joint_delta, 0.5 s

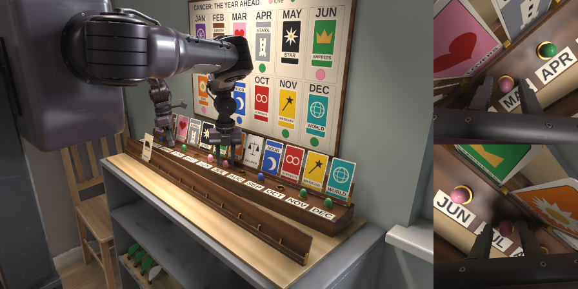R joints 84 -2 -112 52 -68 8 -78, 556 8 967, 0 1 -100, 71 -71 -1, 38. L joints 85 51 -111 79 -56 4 -106, 554 319 968, 13 -12 -99, -71 -71 -1, 38. Torso joints 891. Base. Camera -187 -711 1428, 65 67 -36, 71 -71 -2

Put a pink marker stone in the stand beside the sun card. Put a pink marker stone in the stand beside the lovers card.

R535533527576471490532500 L561546522574429498520500 B500500500
